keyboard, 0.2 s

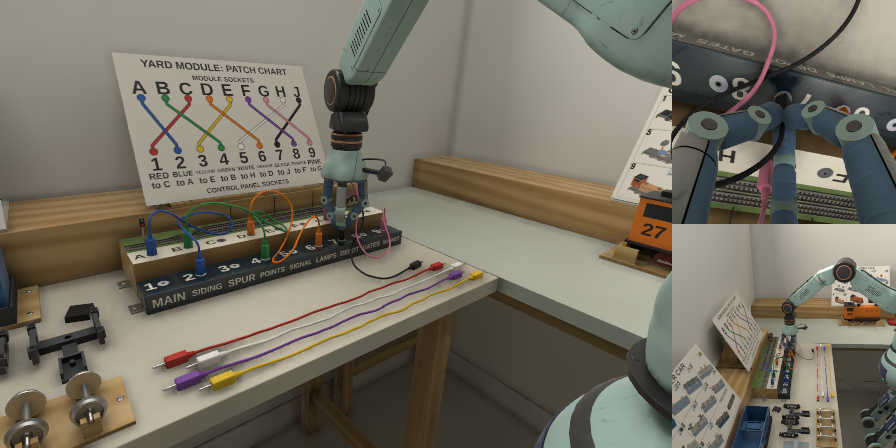R 23 256 750, 0 100 1, -93 0 -37, 2, tips 0 -9 145, 6 4 145, -9 6 146. Base. Camera 326, 1 33 94, 100 -4 0

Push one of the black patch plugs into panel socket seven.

> a1 r9 w1 z14 thumb 0 -11 3 index 13 7 5 middle -12 8 5
